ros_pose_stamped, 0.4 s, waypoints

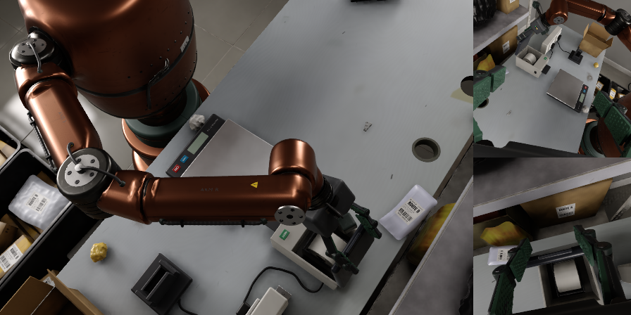R 868 -149 1005, 61 0 -79, 0 -100 0, 75. L 577 257 1326, 20 -79 -58, -96 -29 6, 138. Camera 861 -358 1877, -33 24 -91, 79 60 -13
right_pose: {position: {x: 0.8680, y: -0.1491, z: 1.0050}, orientation: {x: 0.947, y: -0.001, z: 0.322, w: 0.001}}
right_gripper: {position: 0.0746}
left_pose: {position: {x: 0.5769, y: 0.2572, z: 1.3257}, orientation: {x: 0.722, y: -0.518, z: 0.352, w: 0.294}}
left_gripper: {position: 0.1380}

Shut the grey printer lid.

right_pose: {position: {x: 0.7888, y: -0.1507, z: 0.9641}, orientation: {x: 0.949, y: 0.000, z: 0.315, w: 0.001}}
right_gripper: {position: 0.0745}
left_pose: {position: {x: 0.5773, y: 0.2572, z: 1.3256}, orientation: {x: 0.722, y: -0.518, z: 0.352, w: 0.293}}
